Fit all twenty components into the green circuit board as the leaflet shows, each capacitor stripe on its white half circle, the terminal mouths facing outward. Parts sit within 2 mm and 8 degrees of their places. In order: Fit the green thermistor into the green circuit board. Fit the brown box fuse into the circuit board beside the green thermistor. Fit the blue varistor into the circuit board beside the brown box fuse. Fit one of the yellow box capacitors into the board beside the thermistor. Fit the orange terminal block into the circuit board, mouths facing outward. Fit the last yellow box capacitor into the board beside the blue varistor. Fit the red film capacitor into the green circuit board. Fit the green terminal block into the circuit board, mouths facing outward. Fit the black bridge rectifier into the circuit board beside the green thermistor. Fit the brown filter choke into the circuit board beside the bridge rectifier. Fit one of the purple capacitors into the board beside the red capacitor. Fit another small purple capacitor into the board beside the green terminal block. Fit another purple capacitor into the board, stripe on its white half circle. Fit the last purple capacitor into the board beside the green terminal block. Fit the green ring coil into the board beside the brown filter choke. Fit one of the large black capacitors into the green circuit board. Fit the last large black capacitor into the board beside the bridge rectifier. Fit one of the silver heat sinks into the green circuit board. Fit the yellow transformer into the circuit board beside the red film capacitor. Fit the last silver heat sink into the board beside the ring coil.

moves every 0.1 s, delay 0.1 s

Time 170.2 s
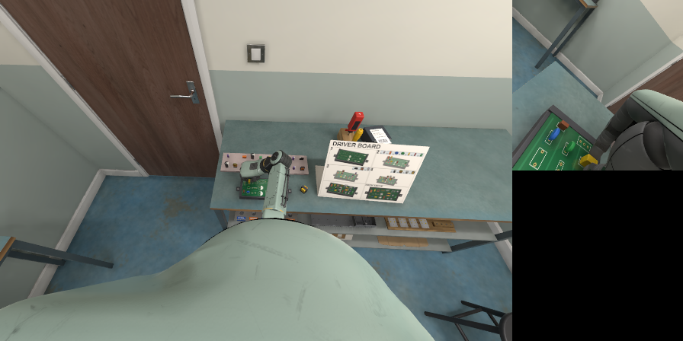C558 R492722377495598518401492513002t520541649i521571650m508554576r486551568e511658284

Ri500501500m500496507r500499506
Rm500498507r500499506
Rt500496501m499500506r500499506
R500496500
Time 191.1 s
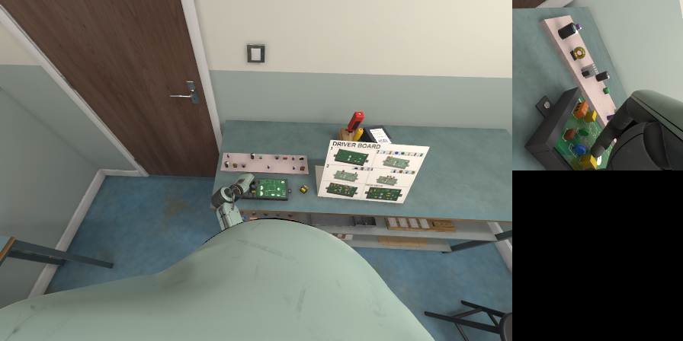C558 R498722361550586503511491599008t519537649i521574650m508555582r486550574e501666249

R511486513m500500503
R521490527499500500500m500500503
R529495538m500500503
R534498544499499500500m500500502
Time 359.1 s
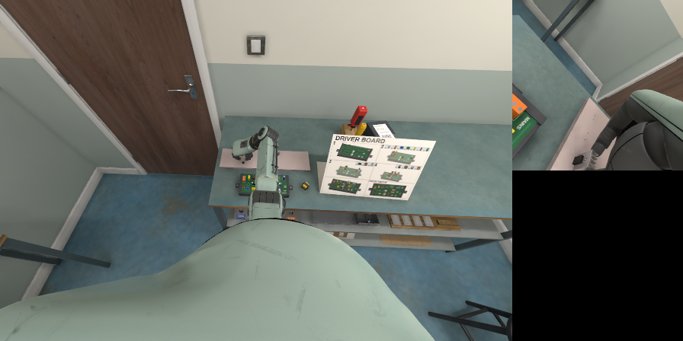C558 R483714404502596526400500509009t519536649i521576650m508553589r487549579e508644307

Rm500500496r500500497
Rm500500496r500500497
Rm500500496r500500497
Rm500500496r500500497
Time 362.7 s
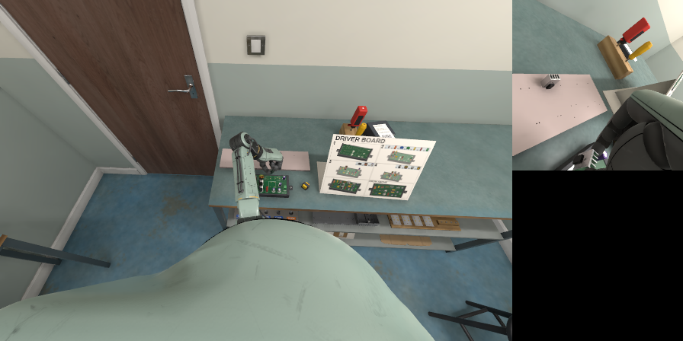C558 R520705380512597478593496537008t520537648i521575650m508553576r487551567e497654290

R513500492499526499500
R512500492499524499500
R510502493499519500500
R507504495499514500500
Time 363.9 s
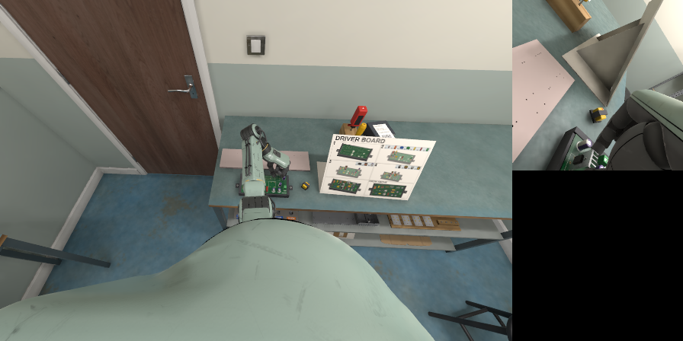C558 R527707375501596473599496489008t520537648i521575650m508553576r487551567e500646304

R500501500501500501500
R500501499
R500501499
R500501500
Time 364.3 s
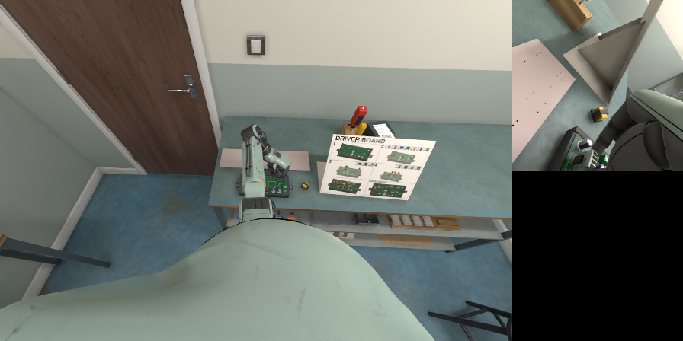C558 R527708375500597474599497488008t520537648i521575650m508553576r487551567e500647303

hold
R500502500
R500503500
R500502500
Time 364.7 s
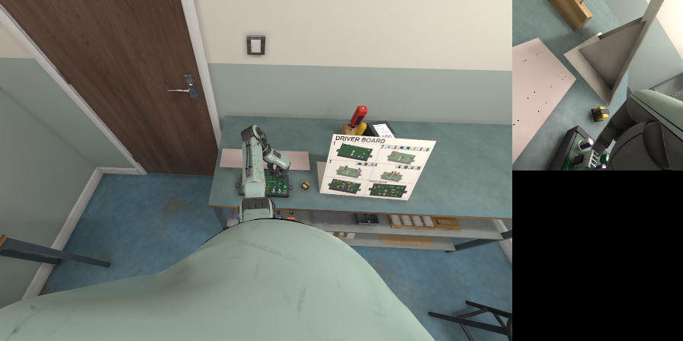C558 R527709375500597474599497489008t520537648i521575650m508553576r487551567e500647303

hold
R500500500
hold
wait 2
R500501500
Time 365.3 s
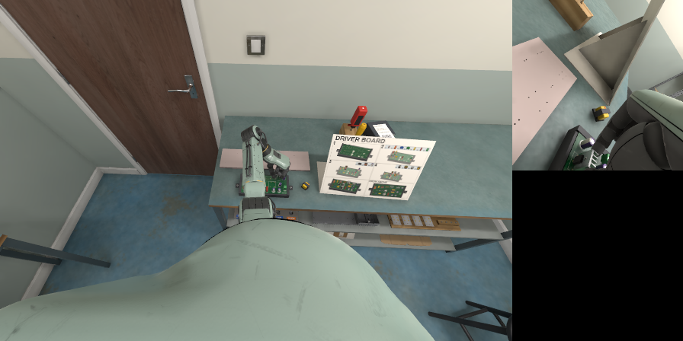C558 R527709375500597474599497489008t520537648i521575650m508553576r487551567e500647303

hold
hold
hold
Rt501505499i501495499
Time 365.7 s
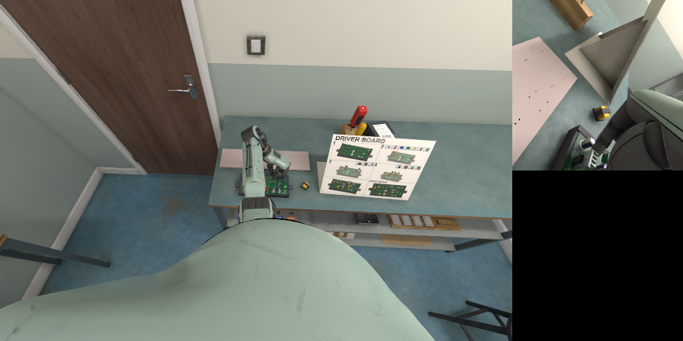C558 R527709375500597474599497489008t520537648i521575650m508553576r487551567e500647303

Rt501500500i500499500
Rt500499500i500501500
R499500500
Rt500499500i500501500
Rt500499500i500501500
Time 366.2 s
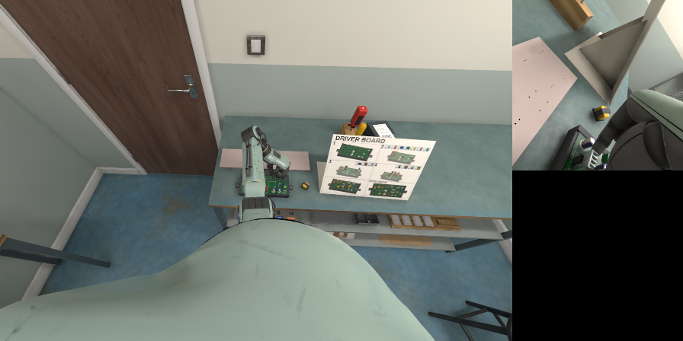C558 R527709375500597474599497489010t520536649i521577650m508553576r487551567e500647303

Rt500498500i500503500
hold
Ri500501500
Rt500499500m500499505r500499505
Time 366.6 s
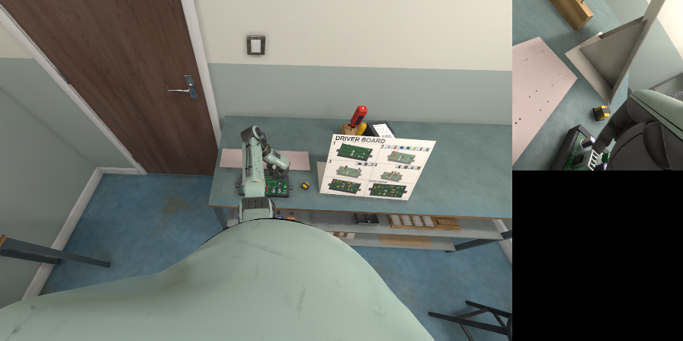C558 R527709375500597474599497489013t520534649i521579650m508553576r487551567e500647303

Rm500499508r500497507
Rt500499500m500498509r500498509
R499496500500499500500m500501505r500499507
R500488500500498500500m499501504r500500505
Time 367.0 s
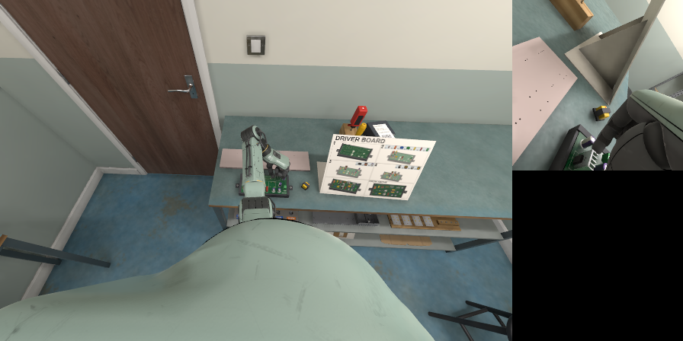C558 R527709375500597474599497489014t520533649i521580650m508552584r487548574e500647303

R503486499501494500500i499500500m499500503
R507491498501487501500m500500503
R510496497502481501500m500500502r500500501
R511498497503477500500
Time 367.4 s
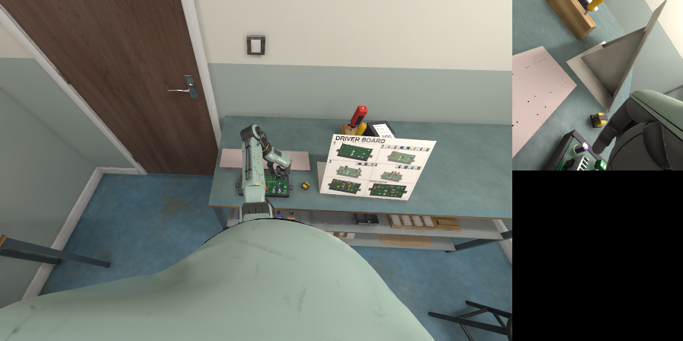C558 R528705375502597475600498500014t520533649i520580650m508552588r487548579e501650299

R512500497503475500500
R513500497503475501500
R513500497503475501500
R513500497503475501500
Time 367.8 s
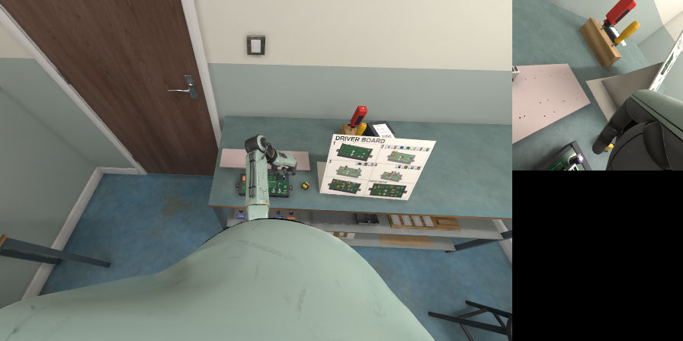C558 R534704374509598481593498536014t520533649i520580650m508552589r487548580e503658284

R513501497502475501500
R513501497502475502500
R513500497503476502500
R514500497503476503500
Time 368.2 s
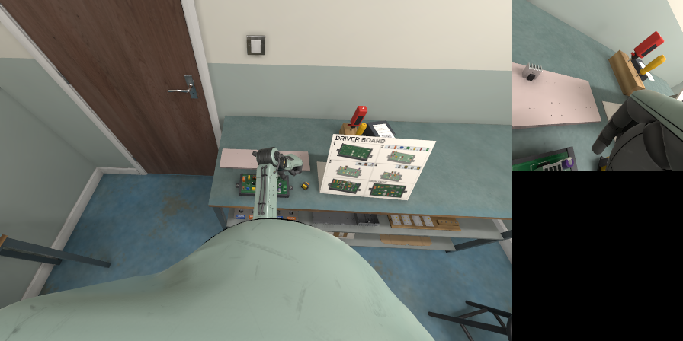C558 R540704373513598488573499569014t520533649i520580650m508552589r487548580e506662271

R514501497502475503500
R514501497501475503500
R514501497501475503500
R514500498501475503500
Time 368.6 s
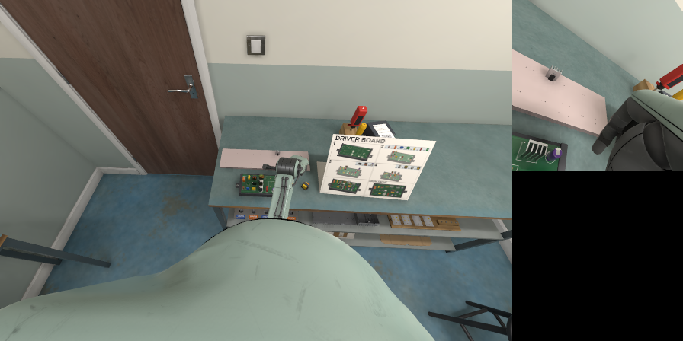C558 R546704372512599495541499591014t520533649i520580650m508552589r487548580e509664264

R514500498501475503500
R514500498501475503500
R514500498500475503500
R514500498499475503500
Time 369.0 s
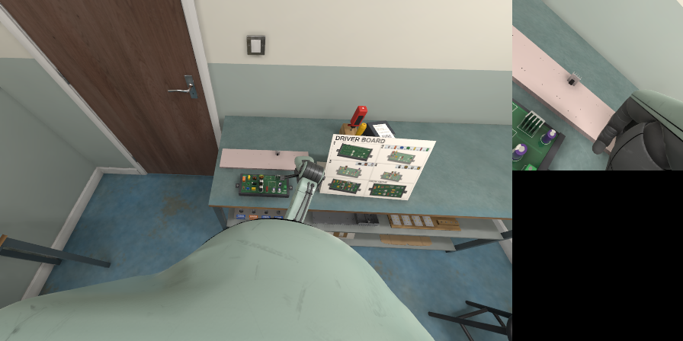C558 R552704371509600501504499600014t520533649i520580650m508552589r487548580e514663264

R515499498499475503500
R515500498499475503500
R514501498499476503500
R513502499498477503500
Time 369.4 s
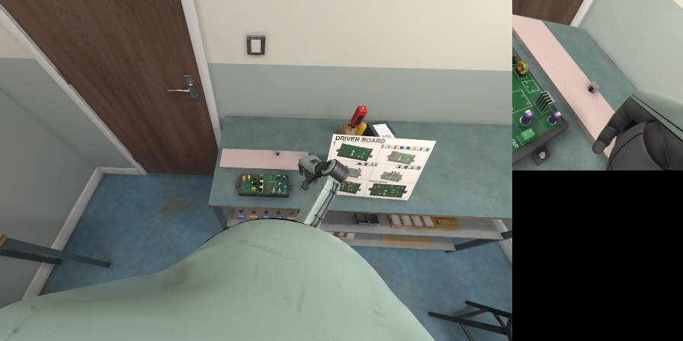C558 R558704370504600502465499594014t520533649i520580650m508552589r487548580e523660272

R512506499498479502500
R510510499498483501500
R506512499498488501500
R503512499499493501500
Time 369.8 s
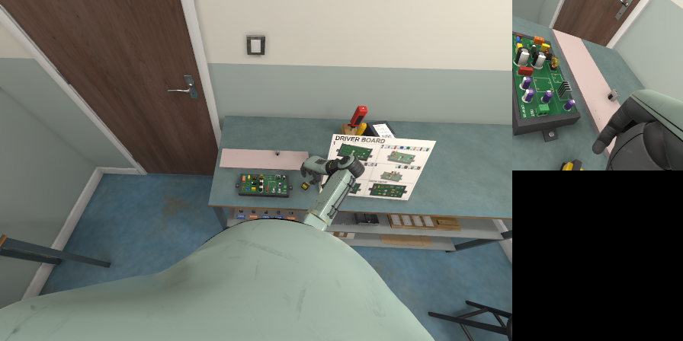C558 R563707370500600501438499578014t520533649i520580650m508552589r487548580e533654281

R501509499
R500504500
hold
R500500500
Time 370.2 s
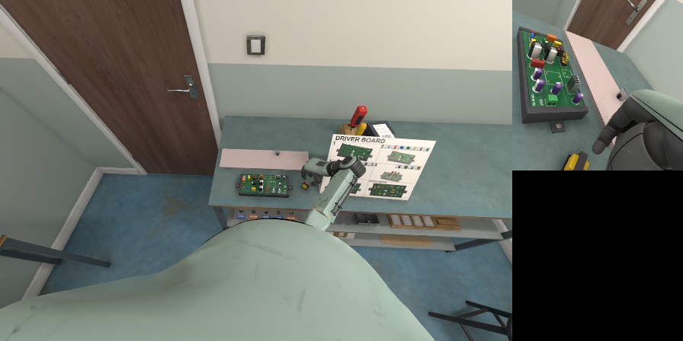C558 R564711370499600500433499574014t520533649i520580650m508552589r487548580e535653283

hold
R499501499t500497500i500503500
R496502496t500493500i499506500
R495503496t500493500i499507500
R497504498
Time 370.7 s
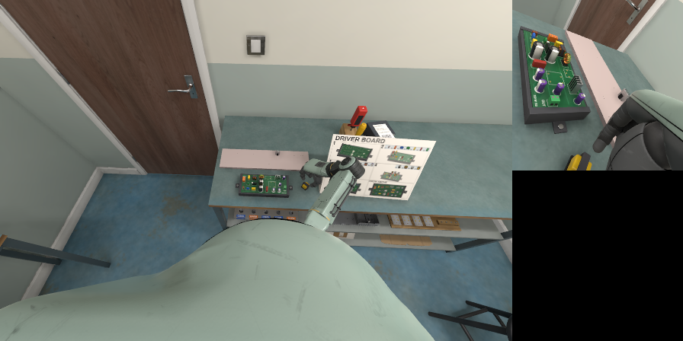C558 R563712368499600500433500574020t519529649i520584650m508552589r487548580e534653282

R500504499
R501504500
R500505500500501499500
R499508499
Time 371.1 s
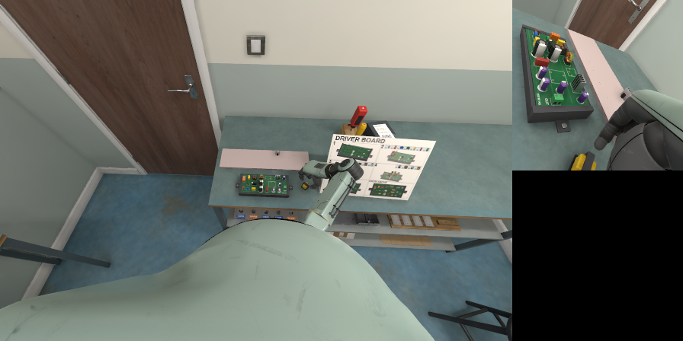C558 R563713368500600500433500574025t519526649i519587650m508552589r487548580e534654282

R498509499
R499508500
R500505500
hold
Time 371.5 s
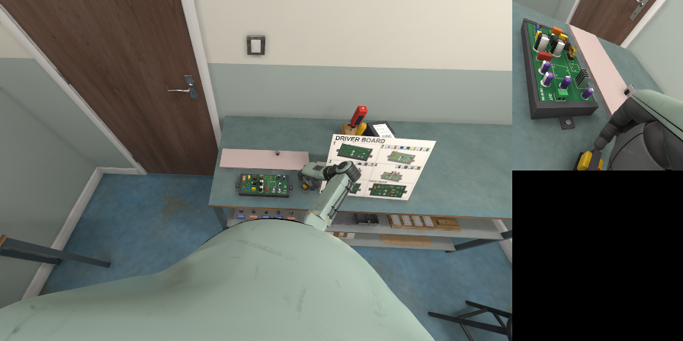C558 R562717368500600500434500575025t519526649i519587650m508552589r487548580e533654281

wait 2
Rt500504500i500495500
Rt500506500i501493500
Ri501493500
Rt500504500i501493500
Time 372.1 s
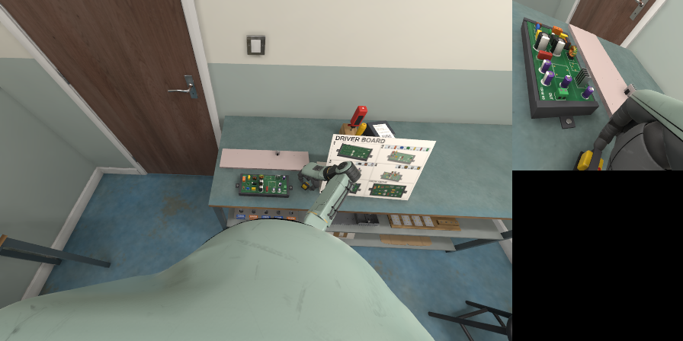C558 R562717368500600500434500575021t519528649i520584651m508552589r487548580e533654281

Rt500499500i500497499
Rt500503499i500494498m500500499r500500499
Rt501508498i501491497m500500496r500500497
Rt501512498i501491498r500500496
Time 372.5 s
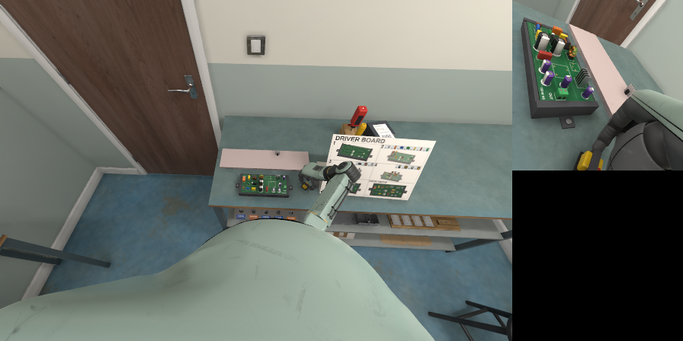C558 R562717368500600500434500575018t519529649i520579650m508552589r487548580e533654281

R500500500t501511498m500500496
Rm500500496r500500496
Rm500500496
Rm500500496r500500497
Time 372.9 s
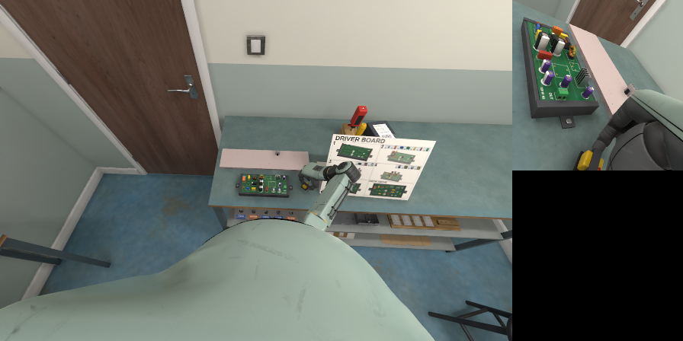C558 R562717368500600500434500575016t520531648i520579650m508553584r487548575e533654281

Rm500500496r500501497
R500496500
R500490500m500500497r500501497
R496484503500503500500
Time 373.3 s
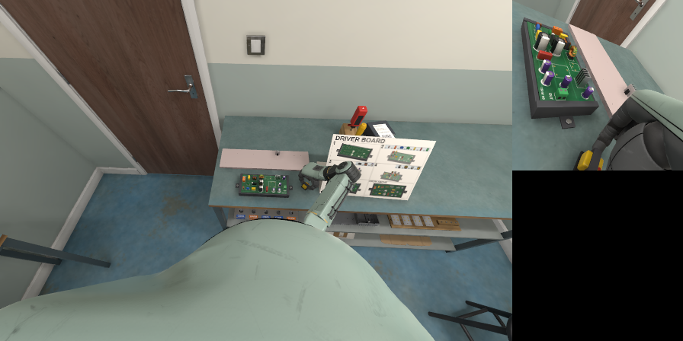C558 R562717368500600500434500575016t520531648i520579650m508553579r487549571e533654281

R489481508500508500500m500501498r500501497
R480483513500515500500
R472489519500521500500
R467494523500525500500m500501499r499502499
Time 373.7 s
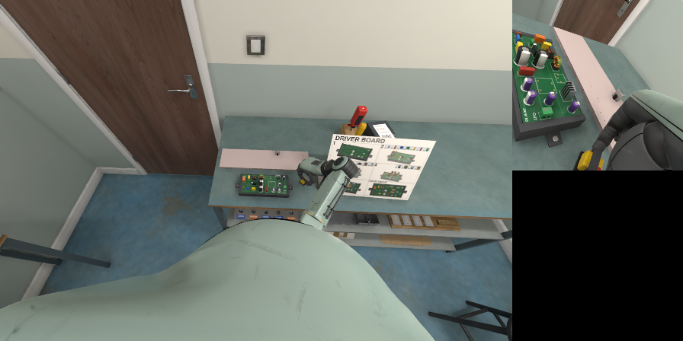C558 R557709371500600500444500583016t520531648i520579650m508553577r487550568e529656279

R466498524501526500500
R466500523501525500500
R468500522500525500500
R469500522500524500500
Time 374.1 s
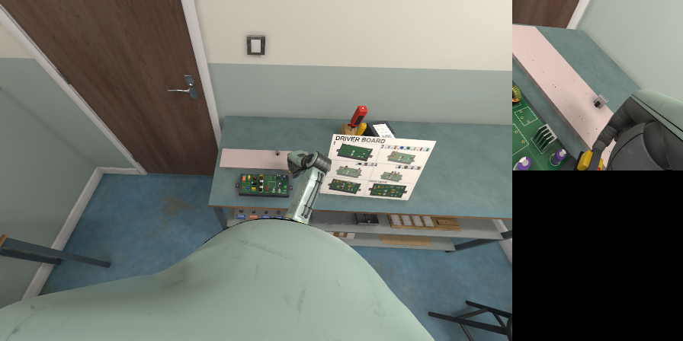C558 R543708381500600499479501598017t520531648i520579650m508554576r486552567e518660276

R469500521501523499500
R470500521501523499500
R470500521500523500500
R470500521500523500500
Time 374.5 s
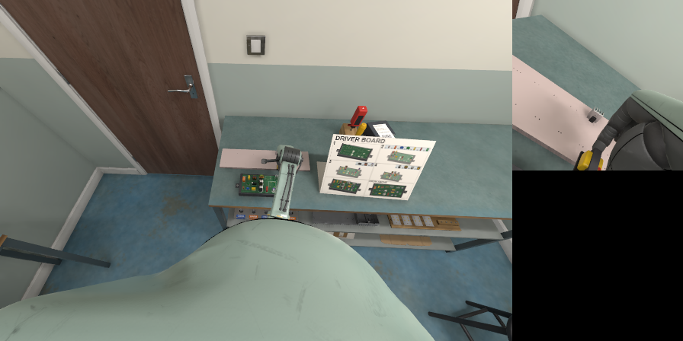C558 R531708390500600499511501599017t520531648i520579650m508554576r486552567e511660277

R470500521500523499500
R470500522501523499500
R469500522501523500500
R469501522500523500500
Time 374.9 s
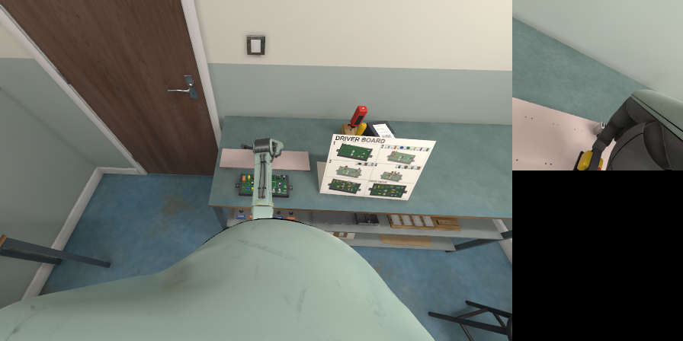C558 R516708401500600499550501587017t520531648i520579650m508554576r486552567e504656287

R473504519500521500500
R480508514500516500500
R488511508500510500500
R494510504
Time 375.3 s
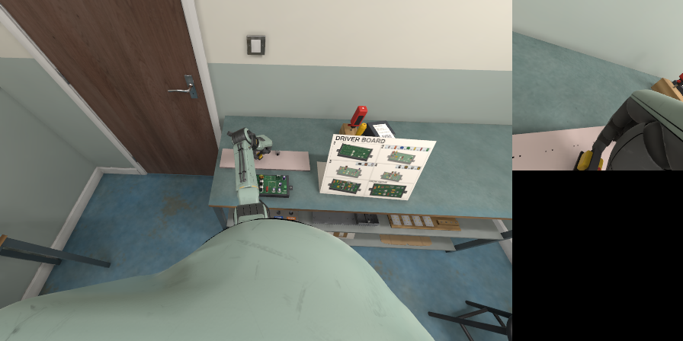C558 R504710409500600499574501568017t520531648i520579650m508554576r486552567e496649300

R498507501500501500500
hold
hold
hold
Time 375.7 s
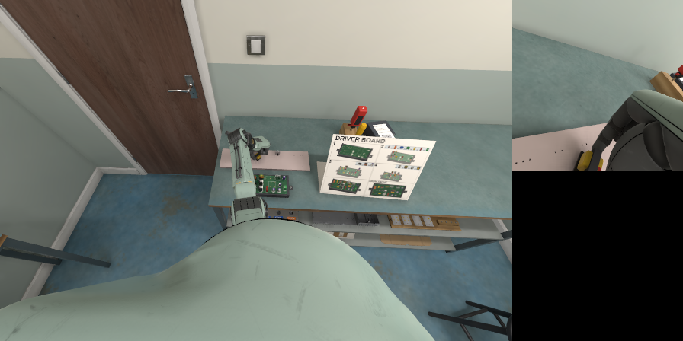C558 R503713410500600499576501564017t520531648i520579650m508554576r486552567e495647303

R500501499
R501502499
R501502500
hold
hold
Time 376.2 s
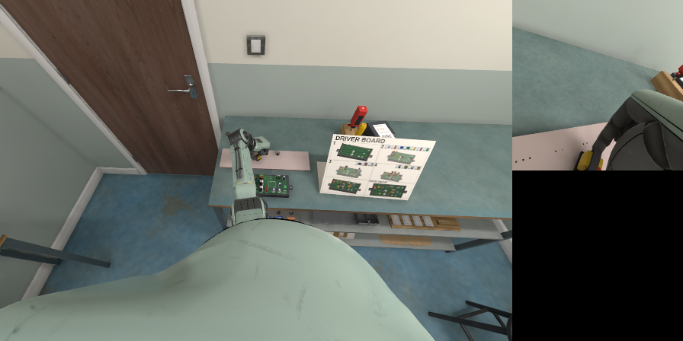C558 R503714410500600499576501565017t520531648i520579650m508554576r486552567e495647303

hold
Rt500505499i501495499
Rt499500500i500499500
Rt500499500i500501500
hold
Rt501499500i500501500
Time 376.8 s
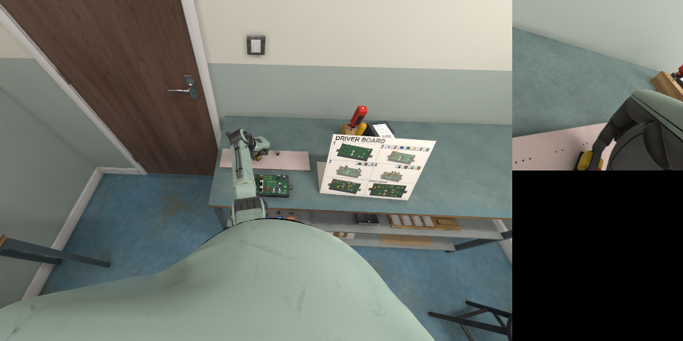C558 R503714410500600499576501565019t519529649i520581650m508554576r486552567e495647303

Ri500501500
Rt500496500i499504500
hold
Ri500504500m500499503r500499502
Rt500499500i500502500m500498508r501497507
Rm500498509r501497508
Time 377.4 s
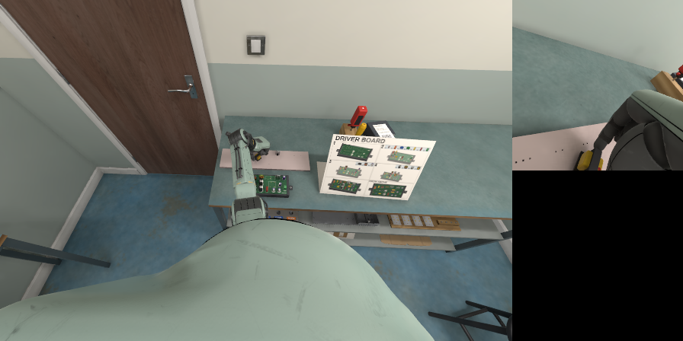C558 R503714410500600499576501565025t519526649i520585650m508554576r486552567e495647303

Rm500499509r501498508
Rm500500503r500499506
Rm500500503
R500496500m500500503
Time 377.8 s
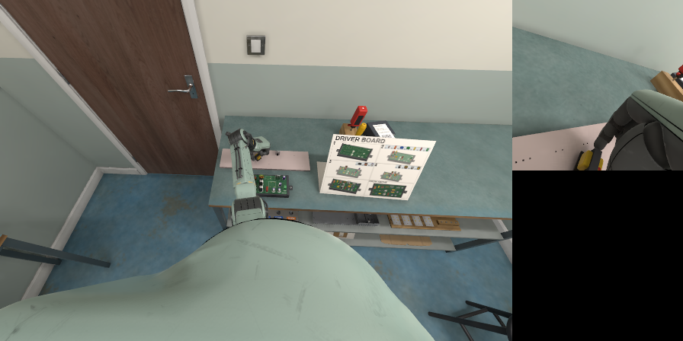C558 R503714410500600499576501565025t519526649i520586650m508552586r487548577e495647303

R500489500r500500501
R499483500500496500500
R499482500500489499500
R500486500499483498500
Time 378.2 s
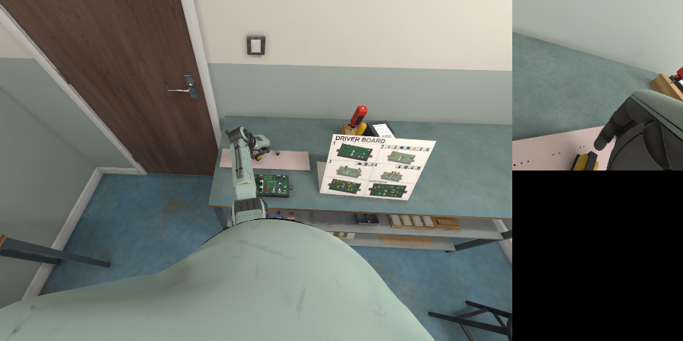C558 R503710410500600499575501566025t519526649i520586650m508552589r487548579e495647302

R500492500499479498500
R500496500499477498500
R500499500499476498500
R499500500500476498500
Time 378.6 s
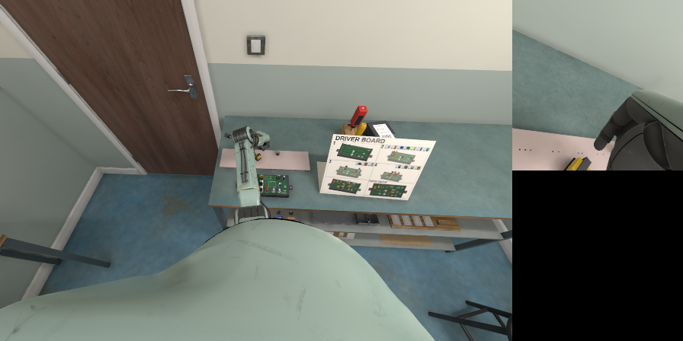C558 R503706410504600498551500586025t519526649i520586650m508552589r487548579e498651297

R500500500500477497500
R500500499500476497500
R500500500501476498500
R500501499501476498500
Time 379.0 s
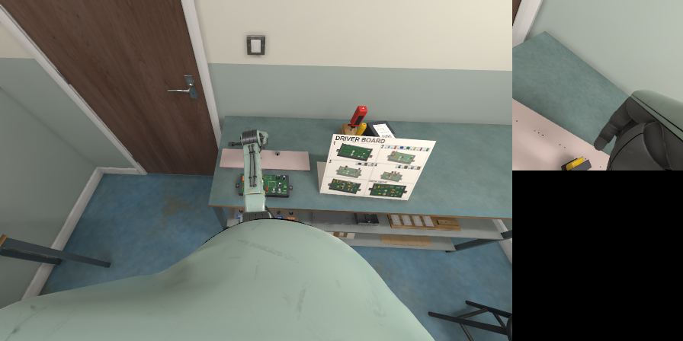C558 R503705410509600500516499599025t519526649i520586650m508552589r487548579e501653294

R500501499501476498500
R499500499501476498500
R500500499501476498500
R500500499501477499500
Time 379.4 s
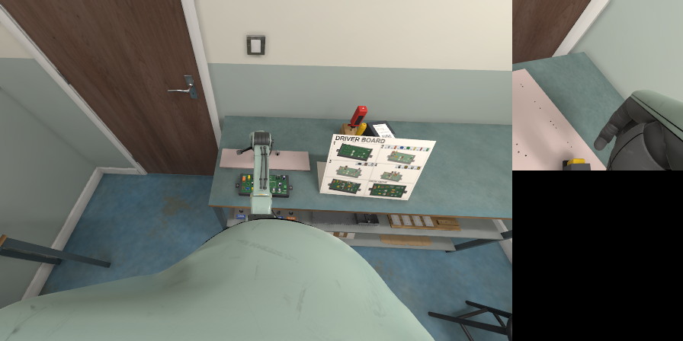C558 R502706410512599505483497599025t519526649i520586650m508552589r487548579e505654292

R501500499501478499500
R500501500501480499500
R500502500501483499500
R500503499501487499500
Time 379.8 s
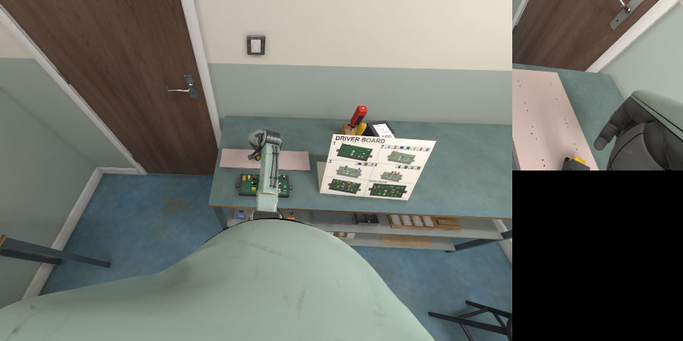C558 R502706410512599512447496585025t519526649i520586650m508552589r487548579e508652295

R501505499500492500500
R500505500500496500500
R500502500
R500500500
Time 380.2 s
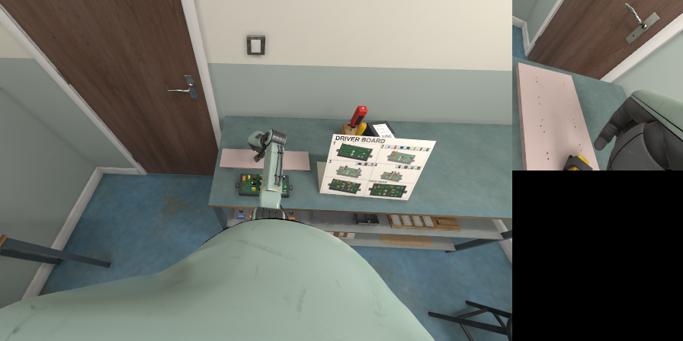C558 R502707410511598514436496577025t519526649i520586650m508552589r487548579e510651296

hold
hold
R499505499i500498500
R498510498t500504500i500494499m500501499r500500499
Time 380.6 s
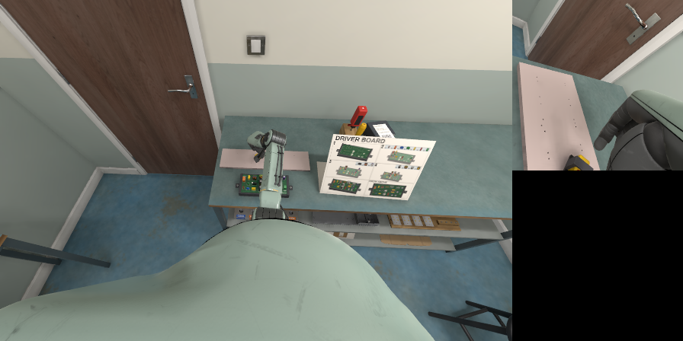C558 R502708410511598514436496576025t519526649i520586650m508552589r487548579e510651296

R498512498t500501500i500498500m500501500r500500501
R498511499t500502500i500497500r500500501
R499509500i500501500r500500501
R500507500
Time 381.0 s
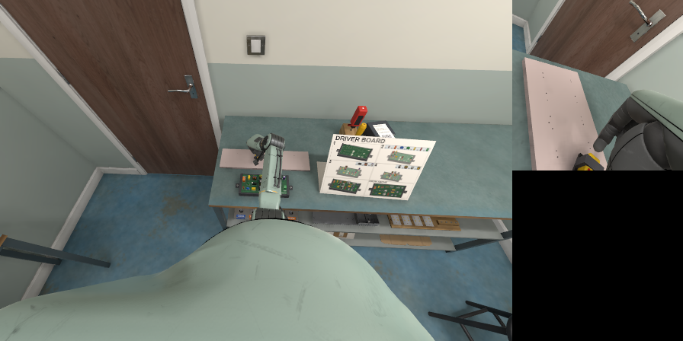C558 R502713409511598514436496576021t520528649i520583650m508553589r487548580e509651296

R500504500
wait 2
Rt500501500i500499500
Rt500505500i500496500
hold
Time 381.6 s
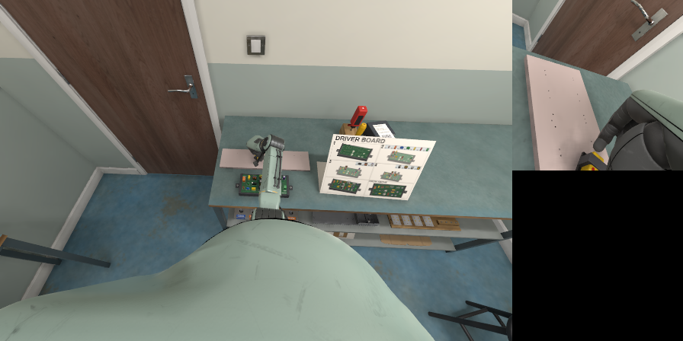C558 R501714409511598514436496576021t520528649i520583650m508553589r487548580e509651296

Rt500504500i500496500
Rt500504500i501496500
Rt500504500i501496500
Rt500504500i501496500
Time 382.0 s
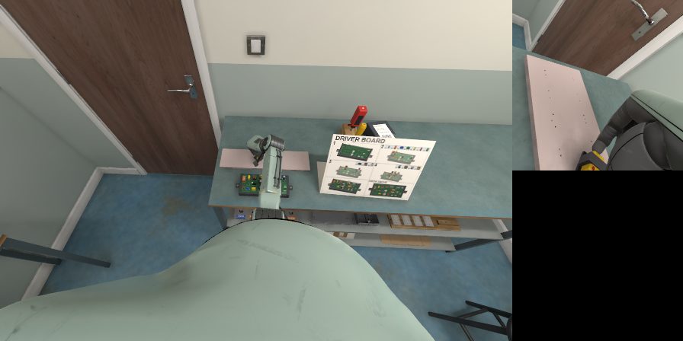C558 R501714409511598514436496576013t520533649i521579650m508553589r487548580e509651296

Rt500502499i500498499r500500499
Rt500506498i500494498m500500498r500501497
Rt501509497i501490497m500500496r500500496
Ri501491498
Rm500500496r500500497
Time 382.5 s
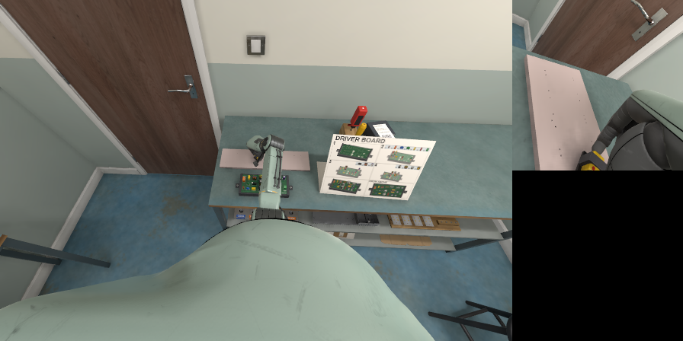C558 R501714409511598514436496576012t520535648i521577650m508553587r487549577e509651296

Rm500500496r500500497
Rm500500496r500500497
Rm500500496r500500497
R500499500m500500496r500501497
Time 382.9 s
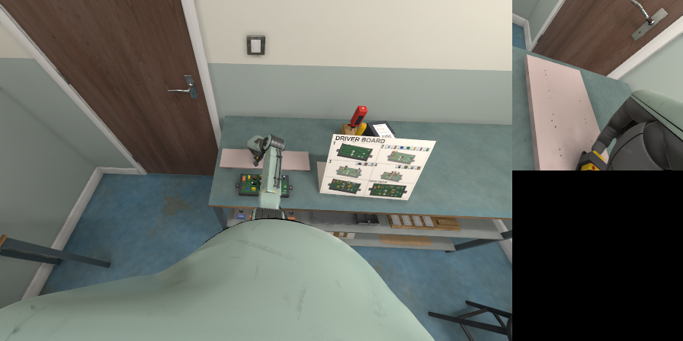C558 R501714409511598514436496576011t520535648i521577650m508553582r487548574e509651296

R500494499
R501488498m500500497r500501497
R503481494500503500500
R506477486500507500500m500501497r500501497
